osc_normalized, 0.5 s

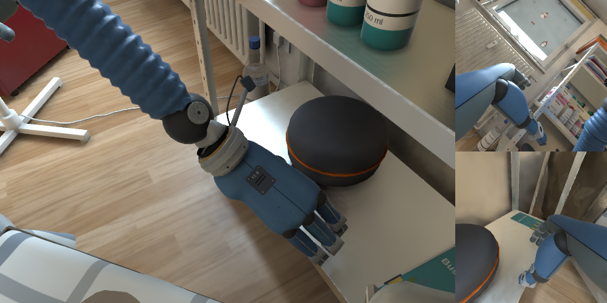R 424 -802 56, 32 -23 -92, -53 -85 3, 111, tips 27 6 198, 37 143 200, 7 144 200, -22 145 194. L 588 -163 379, -7 -99 12, -91 1 -42, 154, tips 26 17 196, 37 -167 199, 7 -168 200, -22 -169 194. Camera 16 -829 676, 62 27 -73, 31 -95 -9

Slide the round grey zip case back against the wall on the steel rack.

[0.316, 0.177, 0.045, -0.037, -0.176, -0.263, -0.89, 0.000, -0.106, 0.000, 0.001, 0.107, 0.003, 0.000, 0.107, 0.000, 0.000, 0.105, 0.001, 0.000, 0.000, 0.000, 0.000, 0.000, 0.000, -1.00, 0.000, 0.000, 0.000, 0.000, 0.000, 0.000, 0.000, 0.000, 0.000, 0.000, 0.000, 0.000]
